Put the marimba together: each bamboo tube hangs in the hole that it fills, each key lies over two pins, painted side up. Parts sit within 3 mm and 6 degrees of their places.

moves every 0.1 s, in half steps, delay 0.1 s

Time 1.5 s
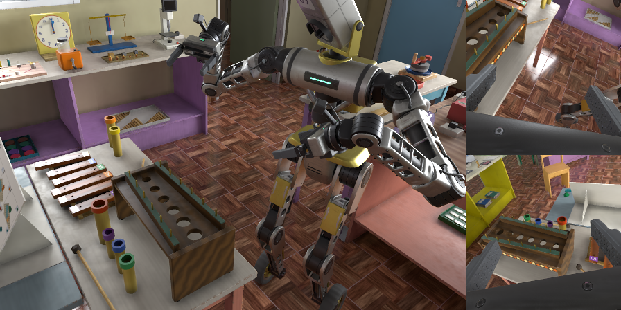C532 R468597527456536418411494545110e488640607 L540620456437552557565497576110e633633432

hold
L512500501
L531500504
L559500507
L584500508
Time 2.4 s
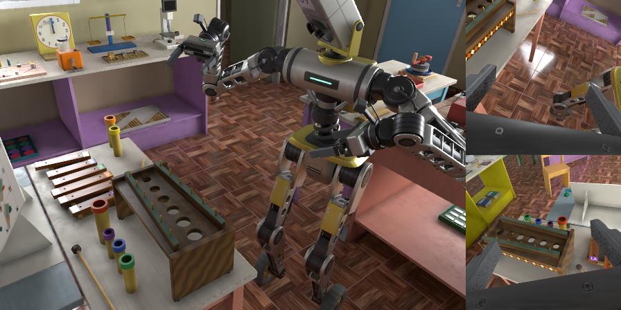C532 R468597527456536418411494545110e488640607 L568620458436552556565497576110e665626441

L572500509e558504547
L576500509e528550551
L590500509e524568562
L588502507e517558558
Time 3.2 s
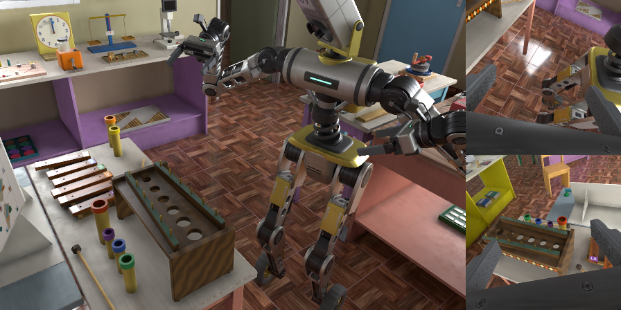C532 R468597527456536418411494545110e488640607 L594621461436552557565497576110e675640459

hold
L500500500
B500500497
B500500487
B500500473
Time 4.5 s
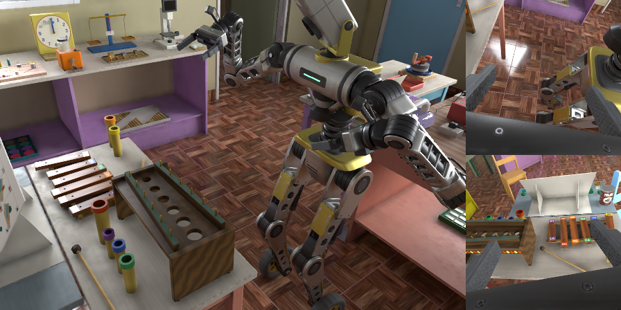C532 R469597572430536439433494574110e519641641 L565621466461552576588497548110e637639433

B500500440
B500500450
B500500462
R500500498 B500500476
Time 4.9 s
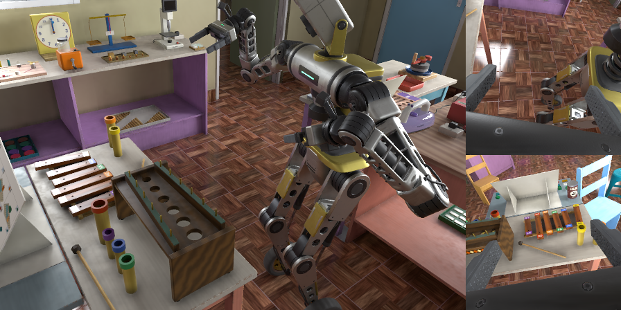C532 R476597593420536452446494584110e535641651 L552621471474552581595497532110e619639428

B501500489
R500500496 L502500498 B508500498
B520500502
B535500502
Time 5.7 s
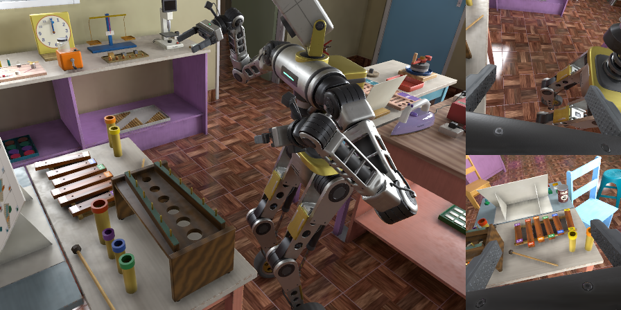C532 R456597589419536454449494586110e511640645 L528621466476552582595497530110e592640420

B557500501
B550500501
B539500501
B526500500
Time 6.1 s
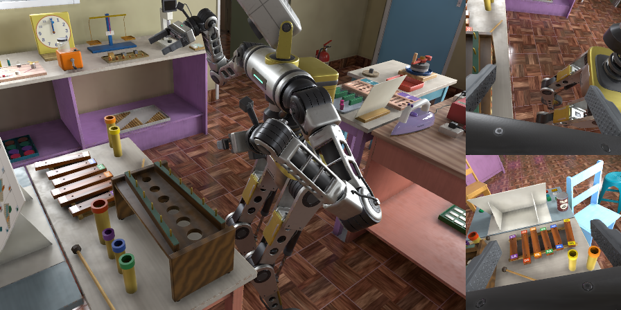C532 R432597581419536453448494585110e490640638 L506621459476552582595497530110e572639414

B511500500
B501500507
B498500520
L502500500 B499500535
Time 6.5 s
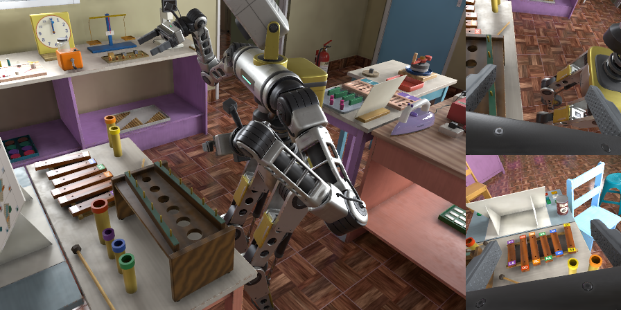C532 R428597578420536452447494585110e485640636 L503621457475552581595497531110e572639413

B500500549
R498500498 B501500560
R500500498 L502500500 B501500568
B501500572
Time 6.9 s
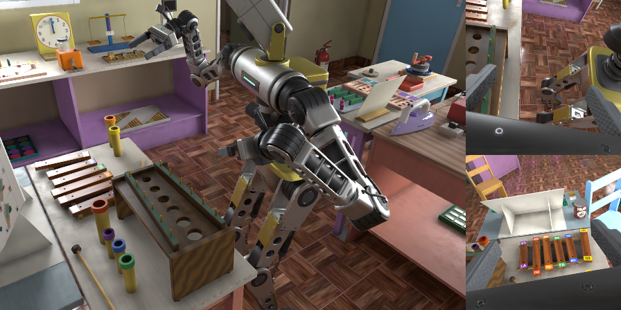C532 R422597560428536441435494576110e468640625 L515621451462552577589497546110e591640420

R500500498 B500500573
B500500570
B500500563
B500500554
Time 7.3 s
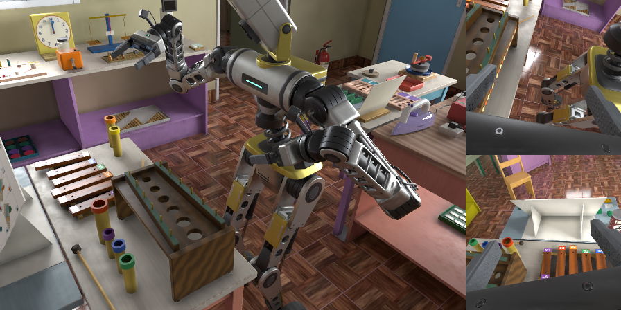C532 R418597533442536427420494560110e450640607 L532621447447552567577497563110e613640432

R500500502 B500500542
B500500527
R500500502 B500500512
R499500504 L498500500
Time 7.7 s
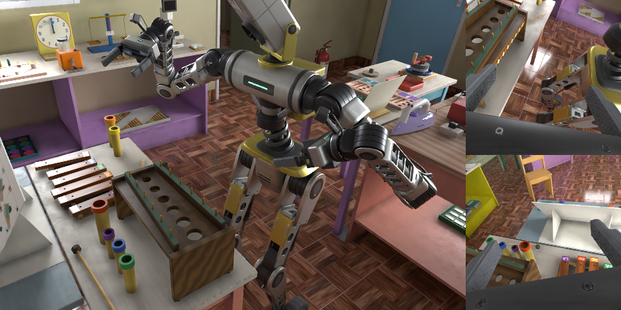C532 R419597520450536421414494551110e443640598 L541621446440552561570497572110e622640439

hold
R500500500
hold
hold
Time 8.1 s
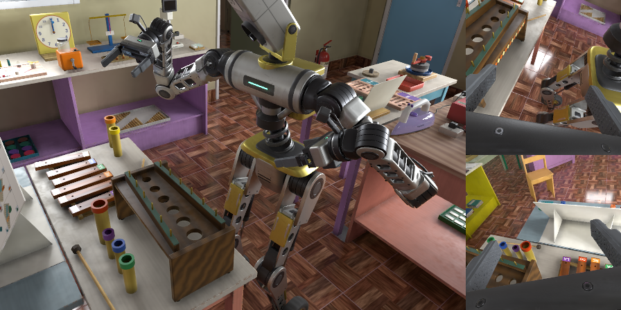C532 R419597520450536421414494551110e444640598 L541621446440552561570497571110e621640439

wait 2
R500500498
R499502494500498496500
R499502490497498494500e495502491
R500502484495496493500e494504487
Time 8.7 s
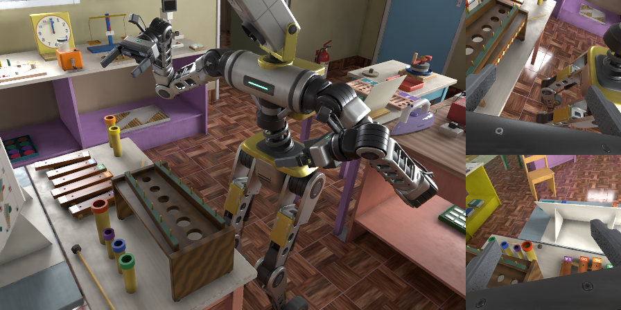C532 R418597519452536420414496550110e443640598 L541621446440552561570497571110e621640439

R499504478495496491500e492504483
R499504474497494488500e487502479
R500504470496494486500e485500476
R502504464494494485500e485500474
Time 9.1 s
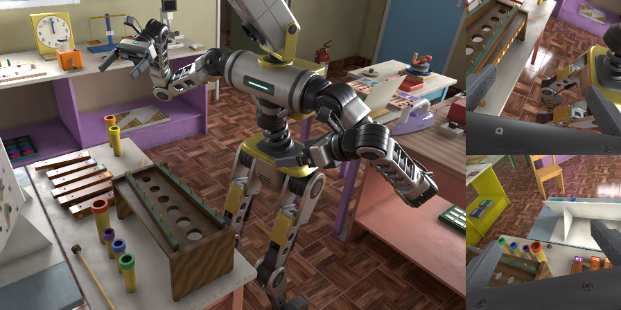C532 R418598514458538417412505547110e441640594 L541621446440552561570497571110e621639439

R503506457494492483500e482500470
R506506453496490480500e480498466
R508506449498490480500e477494465
R511506444500490480500e477492461
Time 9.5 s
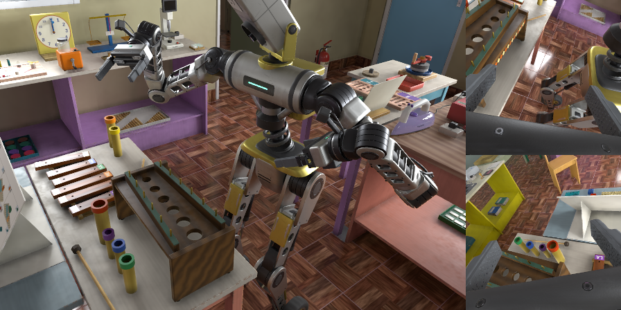C532 R419599504469540414411519541110e436640587 L541621446440552561570497571110e621640439

R513508440500490480500e479492458
R516508436502490480500e476486457
R520508433504490481500e474480457
R524508433506490481500e476480453
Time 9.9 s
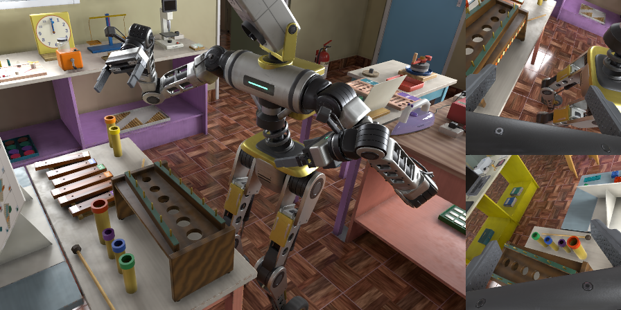C532 R423601490482545413412531535110e431636577 L541621446440552561570497571110e621640439

R526510432508490483500e476474453
R528514432510492485500e478468452
R528516432512494486500e478464454
R528518434515496488500e480462454
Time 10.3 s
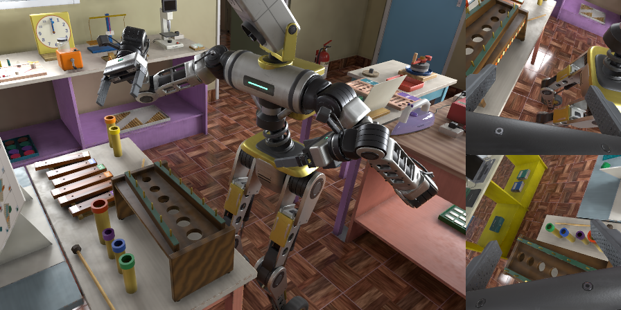C532 R429604475493553416414539532110e426630567 L541621446440552561570497571110e621640439

R527520438517498490500e481456458
R525522442517500494500e483452460
R520524449518502496500e486448466
R514526454520506498500e488448467
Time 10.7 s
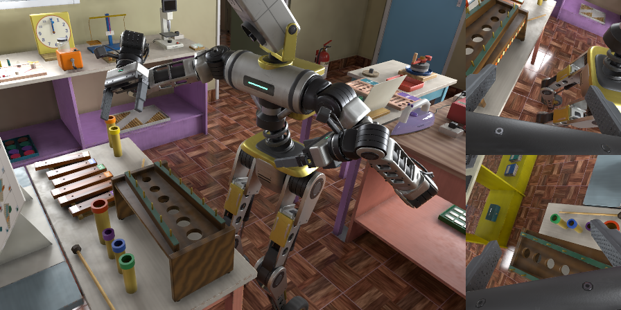C532 R434608463496564423416539537110e423620558 L541621446440552561570497571110e621640439

R507528459520508502500e492446465
R500528464519510504500e494444468
R492526471519514506500e495442476
R483524478517516508500e498442480
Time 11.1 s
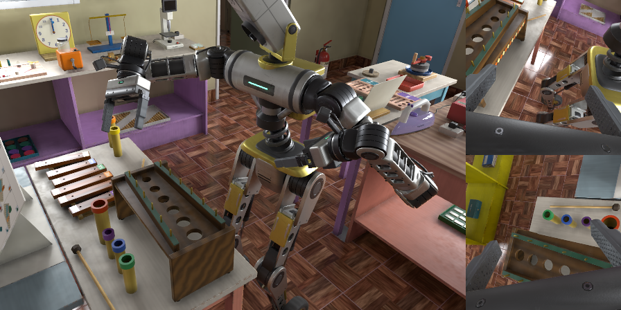C532 R434614455489574434419531549110e421608551 L541621446440552561570497571110e621640439

R478522483517516510500e502444482 Le500498500
R472520489515518510500e502448486
R465514494513520510500e504448487
R460510499512520513500e506450487
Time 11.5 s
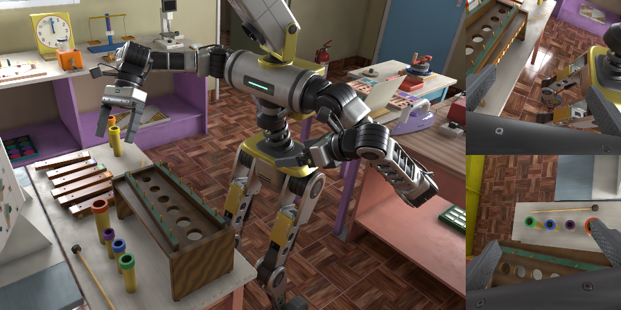C532 R428618452475580445424519563110e422596548 L541621446440552561570497571110e621639439

R458506501510520513500e507454491
R458502505508518513500e507456495
R459498507507518511500e508460497
R461496509505516511500e508466497
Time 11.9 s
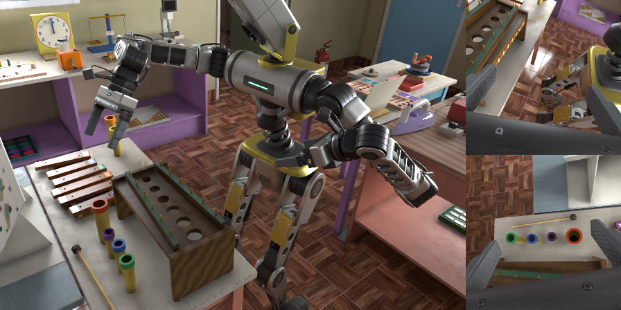C532 R419619453460580455433508574110e423587546 L541621446440552561570497571110e621639439

R465496508505514509500e508470499
R467494508503512508500e506476501
R473494507503512508500e506480499
R479496509503510506500e504484500
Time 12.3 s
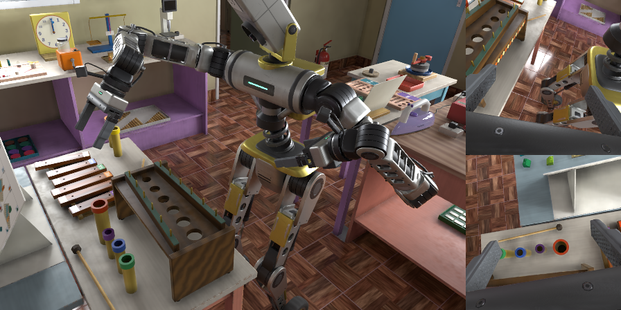C532 R412618455451579462440502580110e425581546 L541621446440552561570497571110e621640439

R487496506500506504500e502490502
R492498503500502502500e502492502
Re502496498
hold
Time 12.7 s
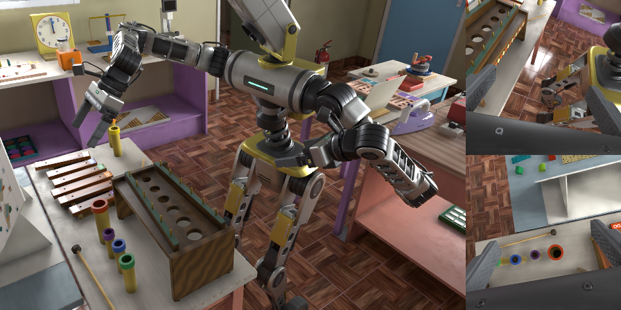C532 R410617455449578464442500581110e425580546 L541621446440552561570497571110e621640439

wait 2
L500502500
R500508500e500510500 L500508500e500508500
R500520500e500522500 L500520500e500520498
R500532500e500532500 L500532500e500532498
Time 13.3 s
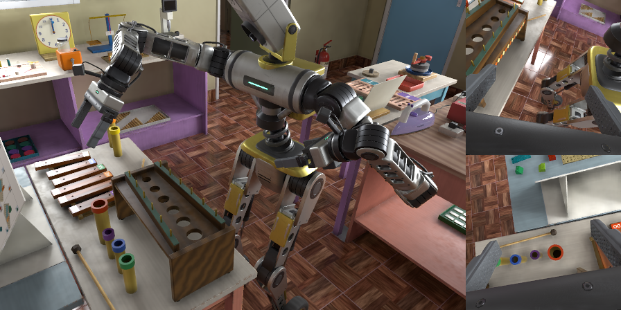C532 R410619455449578464442500581110e425582546 L541622446440552561570497571110e621642439

R500542500e500540500 L500540500e500542500
R500550500e498546500 L500550500e499548504
R500554500e498548500 L500554500e499550506
R500548500e500544500 L500548500e500546504
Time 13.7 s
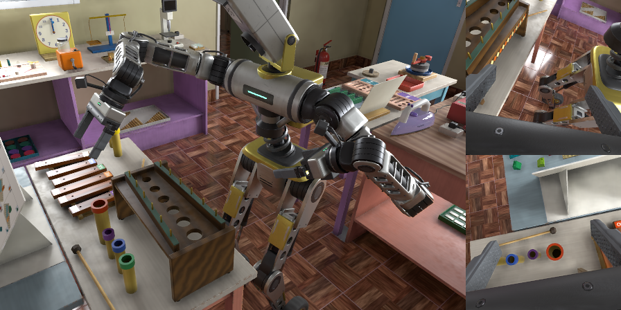C532 R410628455449578464442500581110e425591546 L541632446440552561570497571110e621651440

R500542500e500542500 L500542500e500542500
R500540500e500542500 L500540500e500540500
R500540500e500540500 L500540500e500540500
R500540500e500540500 L500540500e500540500
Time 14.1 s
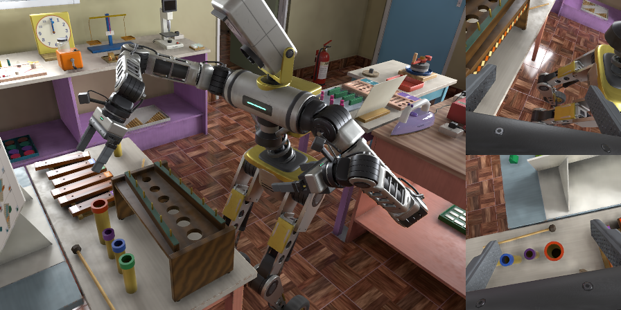C532 R410638455449578464442500581110e425600546 L541641446440552561570497571110e621660440

R500538500e500540500 L500538500e500538498
R500540500e500540500 L500540500e500540498
R500544500e500542500 L500542500e500542500
R500542500e500542500 L500542500e500542500
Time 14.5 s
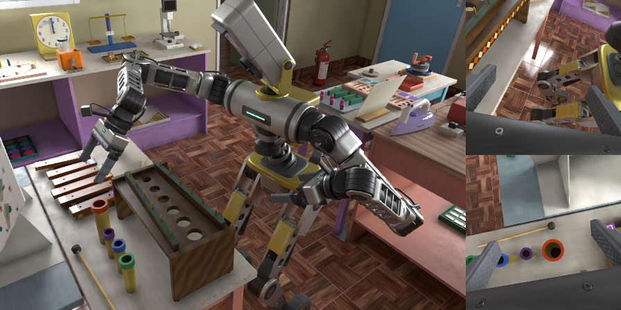C532 R410646455449578464442500581110e425609546 L541650446440552561570497571110e621669440

R500540500e500542500 L500540500e500542500
R500538500e500540500 L500540500e500540498
R500542500e500542500 L500542500e500542500
R500540500e500542500 L500540500e500540498
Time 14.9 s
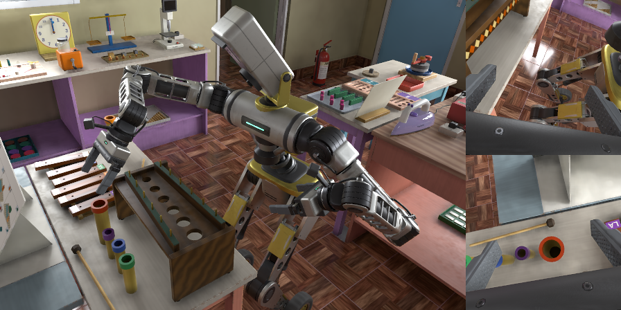C532 R410655455449578464442500581110e425618546 L541659446440552561570497571110e621678440

R500532500e502538500 L500530500e501534494
R500518500e502526500 L500518500e501522492
hold
hold
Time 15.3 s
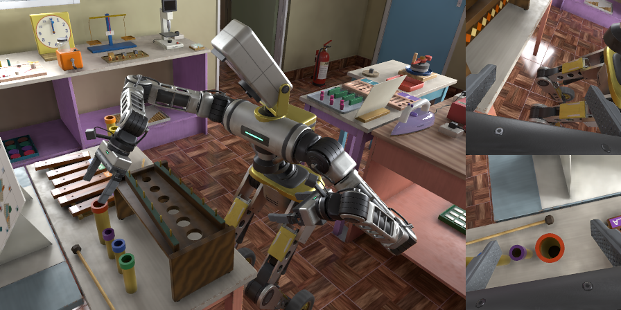C532 R410661455449578464442500581110e425624546 L541664446440552561570497571110e621683438

hold
hold
hold
R500514502500500500460
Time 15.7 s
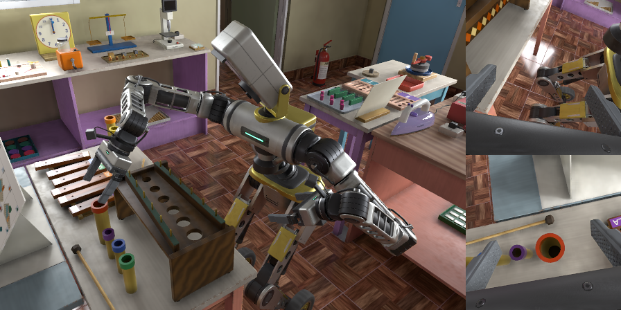C532 R410661455449578464442500581110e425623546 L541664446440552561570497571110e621683439

R500526502500500500460
R500530502500500500460
R500528502500500500487
R500528502
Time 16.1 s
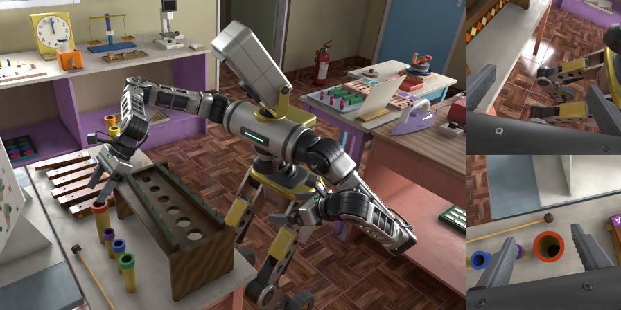C532 R410666456449578464442500581061e424626547 L541664446440552561570497571110e621683439

R500528500
R498528500
R498528500
R500526500
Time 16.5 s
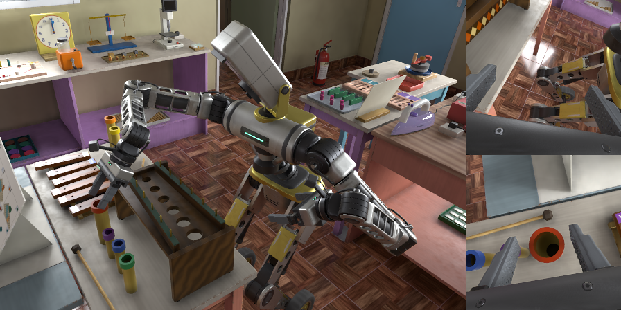C532 R410671456449578464442500581062e424628547 L541664446440552561570497571110e621683439

R500524500
R500516500
hold
hold
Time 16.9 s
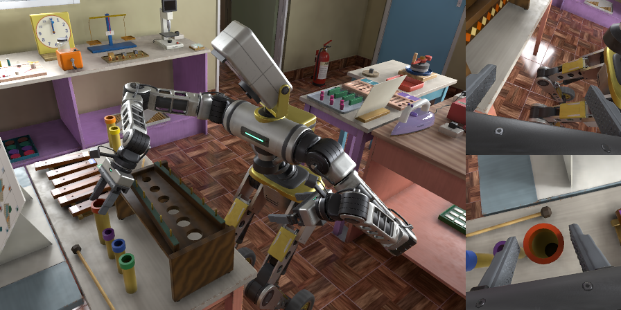C532 R410676456449578464442500581062e423630547 L541664446440552561570497571110e621683439

R502500500500500500460
R500500500500500500460
R500500500500500500460
R500500500500500500490
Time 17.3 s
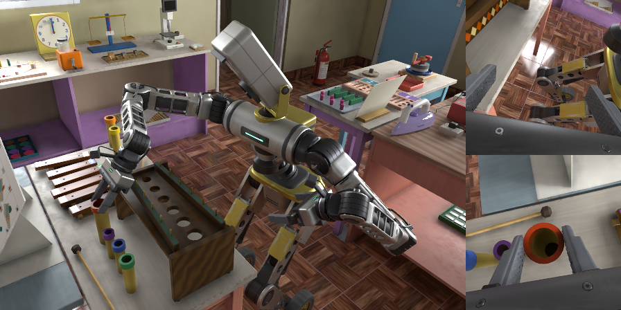C532 R410676456449578464442500581045e423630546 L541664446440552561570497571110e621683439

R500496500500500500490
R500482500500500500490
R500464500
R502444500500496500500
R504426498500492502500e509464505
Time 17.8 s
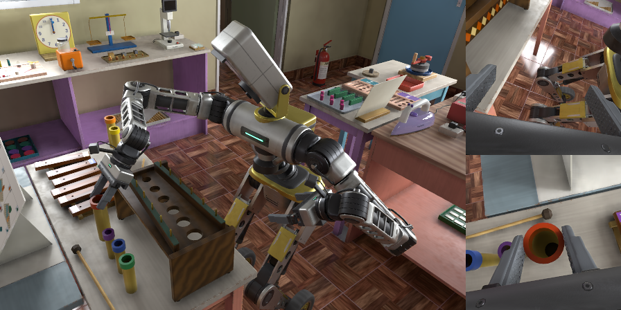C532 R410669456449578463441500581045e424627547 L541664446440552561570497571110e621683439

R507406495500488500500
R517396492500484500500
R527394489500480500500
R536396483500478500500
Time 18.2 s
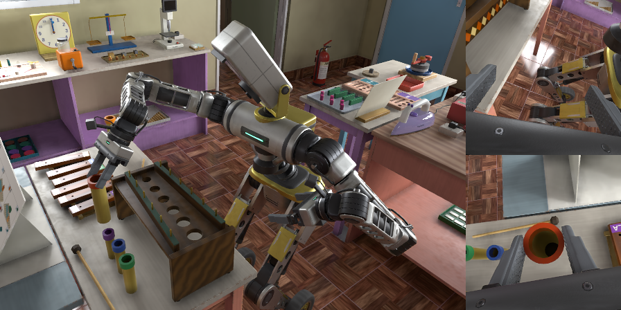C532 R413648454454578458432500574045e426619547 L541664446440552561570497571110e621683439

R547402476500474500500
R559410471500472500500
R572422467500470500500
R584434461500468500500
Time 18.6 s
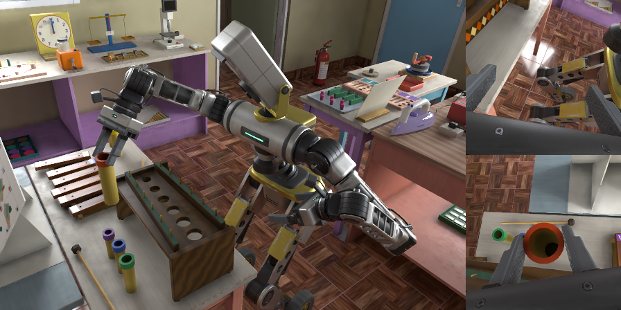C532 R426628448463578449419500558045e431611542 L541664446440552561570497571110e621683439

R594450458500466502500e528472464
R599462455500464500500e530476462
R601474455498462500500
R601486455500462500500
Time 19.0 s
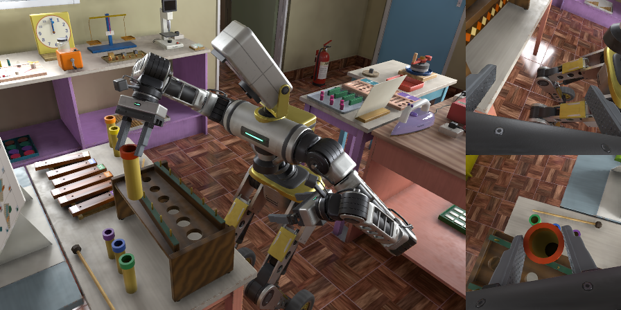C532 R447619439478578441406499535045e437606534 L541664446440552561570497571110e621683439

R603498455500464500500
R603506455500464500500
R601520455500464500500
R596534458500464498500
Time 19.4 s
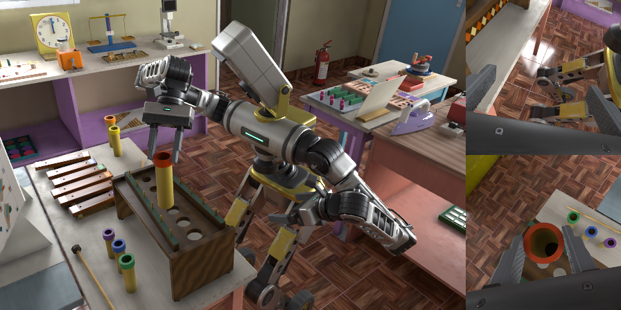C532 R468621430494578438400499509045e443607523 L541664446440552561570497571110e621683439

R580552466500468498500
R560564476500476500500
R533560488500486500500
R514544496500492500500
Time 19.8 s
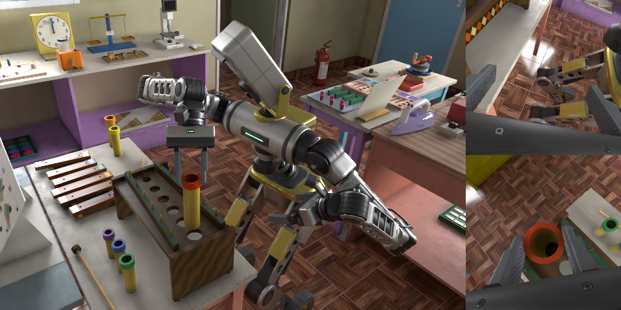C532 R482633424505578438400499491045e444613517 L541664446440552561570497571110e621683439

R500522500
R498508500
hold
hold
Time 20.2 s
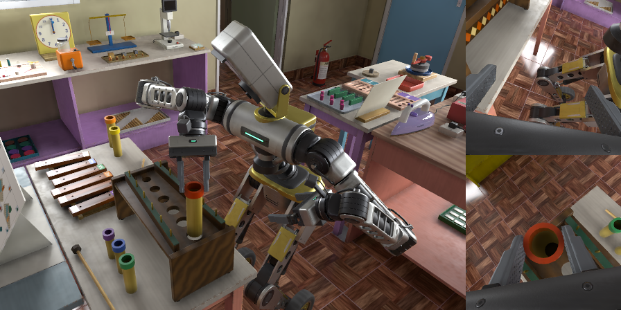C532 R482636424506578438401499489045e443614517 L541664446440552561570497571110e621683439

R498506502
R498512502500500498500
R498516500
R498518500
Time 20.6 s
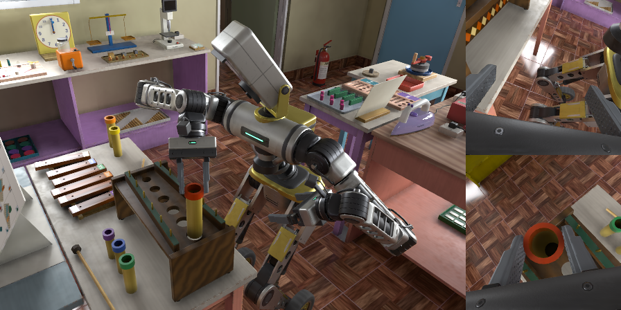C532 R482638424507578438401500489045e442616517 L541664446440552561570497571110e621683439

R500518500
R500522500
R500536500
R500552500
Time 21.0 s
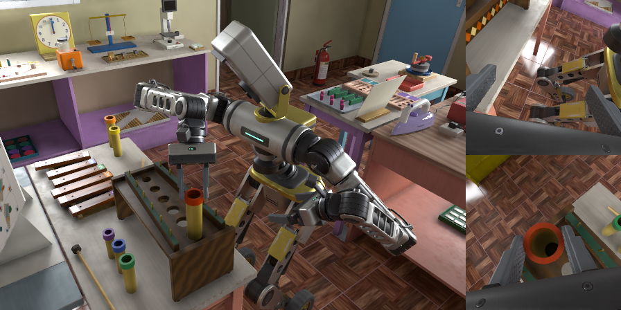C532 R482643424507578438401500489045e440618518 L541664446440552561570497571110e621683439

R500562500
R500564502
R498566500e488522503
R500566500
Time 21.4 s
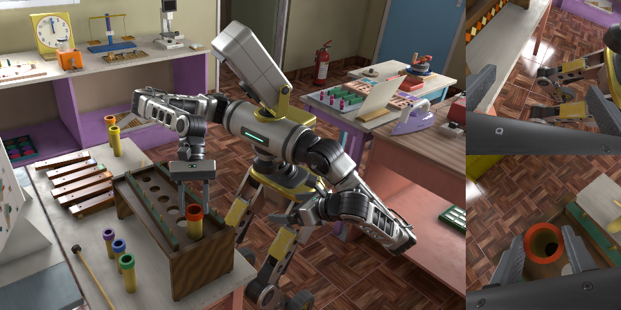C532 R482657424507578438401500489045e438624518 L541664446440552561570497571110e621683439

R500560500
R500554502
R500538500
R500524500
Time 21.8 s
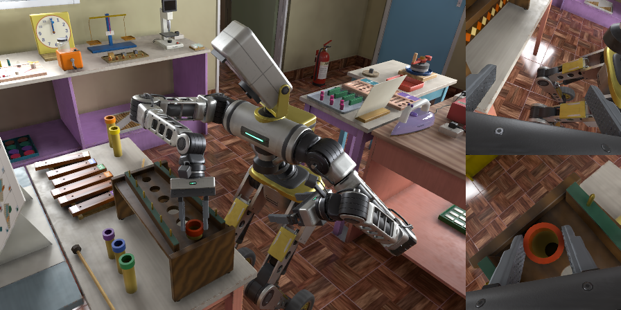C532 R482668425507578438401500489045e436628518 L541664446440552561570497571110e621683439

R500510500
hold
hold
R500500500
R500500500500500500514
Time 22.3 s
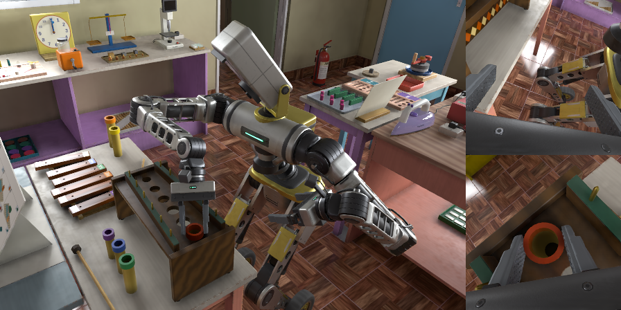C532 R482670425507578438401500489045e436629518 L541664446440552561570497571110e621683439

hold
hold
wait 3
R500480500500502500500
R495460505500504500500
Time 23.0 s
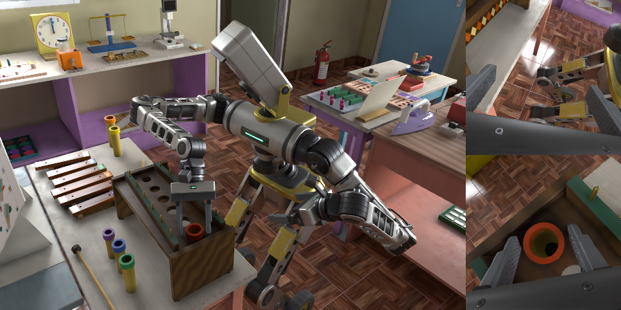C532 R482669425507578438401500489059e436628518 L541664446440552561570497571110e621683439

R478450531498510500500
R453454560498516500500
R439464580500522500500
R434476589500526500500
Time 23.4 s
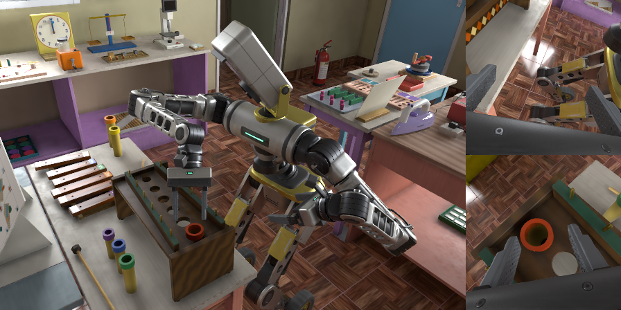C532 R475659433501577437400500498059e431624528 L541664446440552561570497571110e621683439

R433484593500526500500e467488593
R431488595500526502500e472490598
R431492597500526502500e478496599
R431494597500526500500
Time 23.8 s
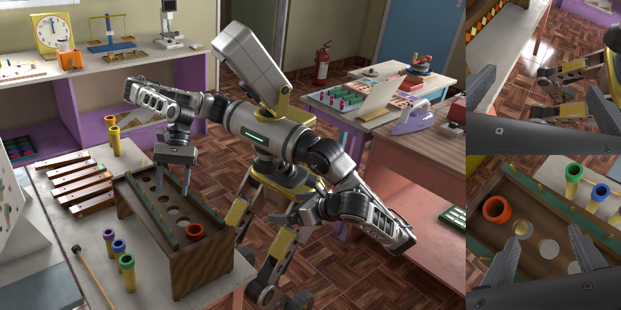C532 R461656453489577437402499517059e425622549 L541664446440552561570497571110e621683439

R431496597500526500500
R433496597500528500500
R436498599500528502500
R436500599502526502500
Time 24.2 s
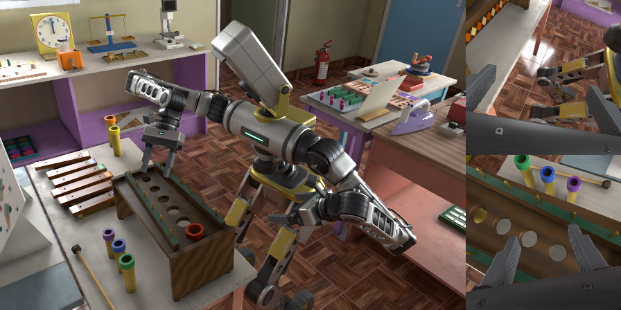C532 R446655473476576440407500536059e424626571 L541664446440552561570497571110e621683439

R436500599502526500500e517526607
R436502601500526500500e527532605
R438502600500526500500e533538601
R438502600500526500500
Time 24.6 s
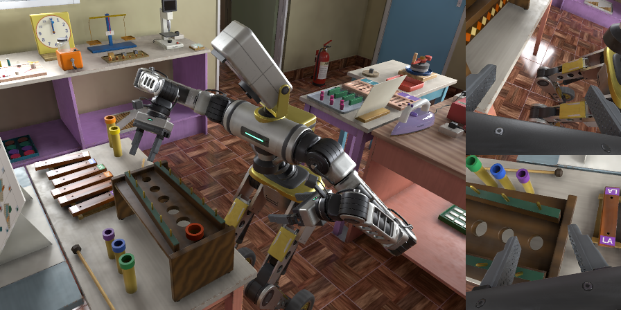C532 R433655495465576445415499553059e429633593 L541664446440552561570497571110e621683439

R440502600500528502500
R440502602500528502500
R440502602500526500500
R442504604500526500500
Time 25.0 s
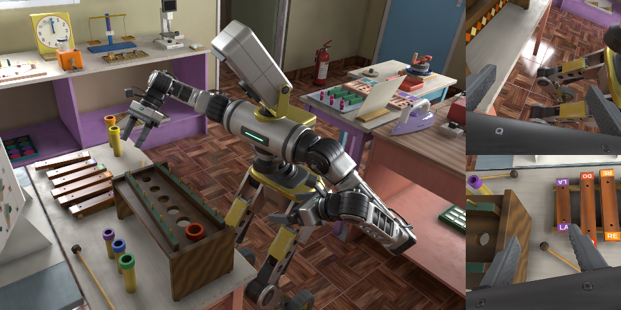C532 R420655516455576453427500569059e440643610 L541664446440552561570497571110e621683439

R442504604500526500500e559546553
R442504604500526502500e558544547
R444506604500526502500e555538536
R447506605500528500500e552536532
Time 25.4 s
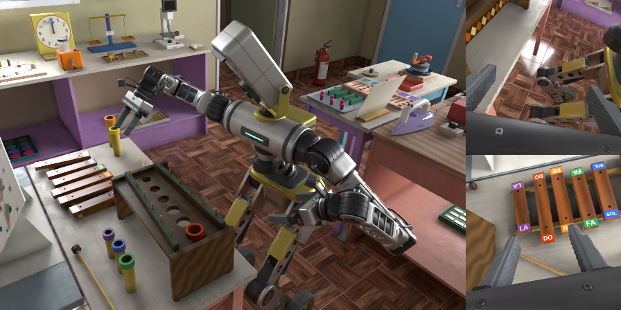C532 R408656539446575462442500581059e453652621 L541664446440552561570497571110e621683439

R446506603500528500500e548530526
R446508603500526502500e545528521
R449510605500526500500
R449512607500526500500
